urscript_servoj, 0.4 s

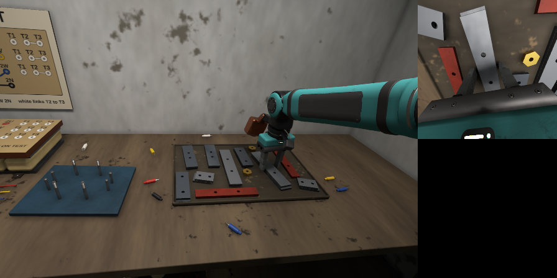R joints -20 10 100 0 70 -5, 698 231 30, 0 -1 -100, -42 91 -1, 51. Camera 53 405 465, 87 6 -48, 11 -99 7
servoj([-0.3502, 0.1662, 1.7481, -0.0072, 1.2211, -0.0826])
rq_move(138)

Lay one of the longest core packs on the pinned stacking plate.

servoj([-0.3489, 0.1619, 1.7366, -0.0032, 1.2364, -0.0848])
rq_move(187)
